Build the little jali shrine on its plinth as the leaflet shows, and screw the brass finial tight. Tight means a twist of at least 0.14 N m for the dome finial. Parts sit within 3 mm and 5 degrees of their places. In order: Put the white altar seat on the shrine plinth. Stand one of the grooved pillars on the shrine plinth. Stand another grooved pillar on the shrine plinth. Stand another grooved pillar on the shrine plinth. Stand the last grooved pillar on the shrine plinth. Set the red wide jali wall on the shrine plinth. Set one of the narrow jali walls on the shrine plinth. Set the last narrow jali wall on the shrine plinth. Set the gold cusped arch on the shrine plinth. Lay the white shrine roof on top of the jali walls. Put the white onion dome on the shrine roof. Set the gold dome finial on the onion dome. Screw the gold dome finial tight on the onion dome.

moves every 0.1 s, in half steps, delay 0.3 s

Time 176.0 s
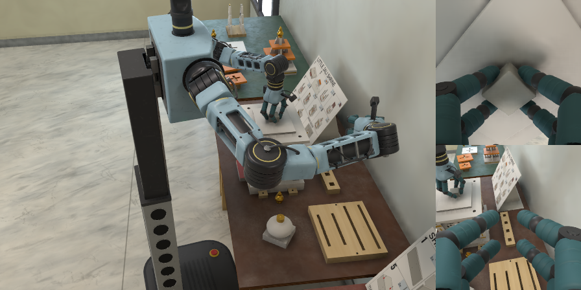C538 R599681504508544590600500491018t519483631i519517631m481517631r481483631e520657434 L547737596500600500436500423017t519517629i519484630m481484630r481517630e490692647

L496514502
L496506502
L496500502500500500500
hold
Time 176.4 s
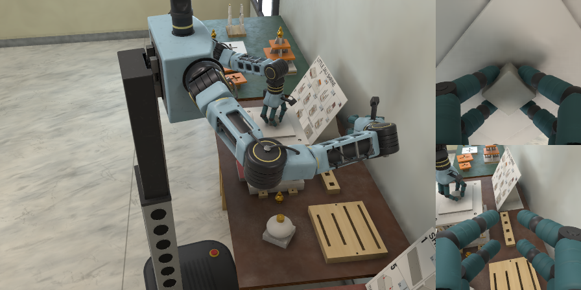C538 R599681504508544590600500491018t519483631i519517631m481517631r481483631e520657434 L547740596500600501436501423017t519517629i519484630m481484630r481517630e490693646

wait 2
L496502502t499488495i501522489m501519491r501479490
L496500502t500496499i500507498m500506498r500494498
Lt500501500i500499500m500499500r500501500
L496498502t500503500i500497500m500497500r500503500
L497494503t500505500i500494500m500494500r500505500
L499488501t499508501i500492500m500491501r500508501
L499488501t499509501i500491500m500491501r500508501
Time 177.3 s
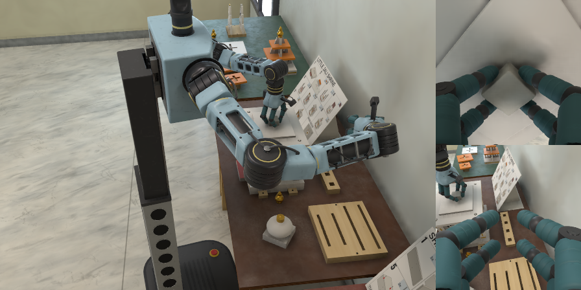C538 R599681504508544590600500491018t519483631i519517631m481517631r481483631e520657434 L547740596500600501436501423021t519518630i519482630m481482630r481518630e490693646

Lt499505501i500495500m500495501r500505501
L497496500t500501501
hold
hold
